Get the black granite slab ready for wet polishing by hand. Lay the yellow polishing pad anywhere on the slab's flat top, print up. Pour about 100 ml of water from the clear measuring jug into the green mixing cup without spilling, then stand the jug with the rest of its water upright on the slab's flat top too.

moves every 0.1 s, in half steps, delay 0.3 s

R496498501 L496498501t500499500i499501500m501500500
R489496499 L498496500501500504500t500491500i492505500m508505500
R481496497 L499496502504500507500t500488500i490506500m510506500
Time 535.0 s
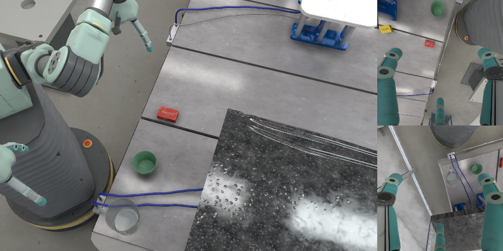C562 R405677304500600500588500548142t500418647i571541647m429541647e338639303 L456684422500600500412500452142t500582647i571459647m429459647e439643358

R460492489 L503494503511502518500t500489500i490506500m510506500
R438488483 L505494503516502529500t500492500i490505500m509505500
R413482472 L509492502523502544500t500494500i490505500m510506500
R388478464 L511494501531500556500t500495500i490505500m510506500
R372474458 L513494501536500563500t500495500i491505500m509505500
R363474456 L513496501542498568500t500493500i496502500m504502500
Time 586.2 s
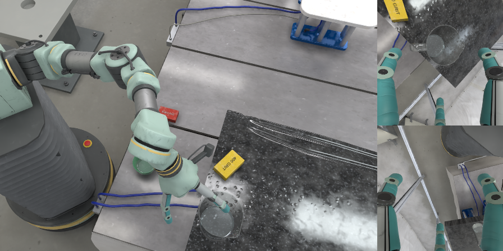C562 R364670290500600500588500548142t500418647i571541647m429541647e298635290 L508694301538590480581457461142t500582646i571458646m429459647e464662377

hold
hold
hold
hold
hold
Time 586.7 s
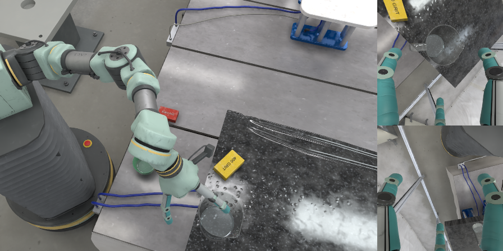C562 R364670290500600500588500548142t500418647i571541647m429541647e298635290 L508694301538590480581457461142t500582646i571458646m429459647e464662377

hold
hold
hold
hold
hold
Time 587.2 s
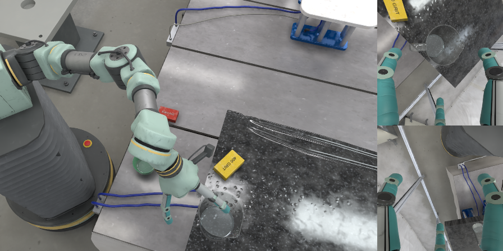C562 R364670290500600500588500548142t500418647i571541647m429541647e298635290 L508694301538590480581457461142t500582646i571458646m429459647e464662377

hold
hold
hold
hold
hold
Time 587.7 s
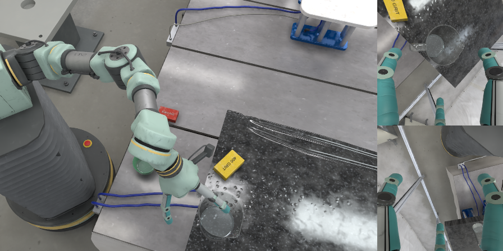C562 R364670290500600500588500548142t500418647i571541647m429541647e298635290 L508694301538590480581457461142t500582646i571458646m429459647e464662377

hold
hold
hold
hold
hold
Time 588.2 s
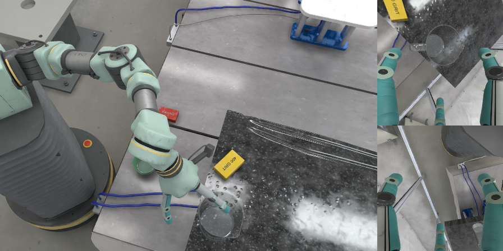C562 R364670290500600500588500548142t500418647i571541647m429541647e298635290 L508694301538590480581457461142t500582646i571458646m429459647e464662377

done
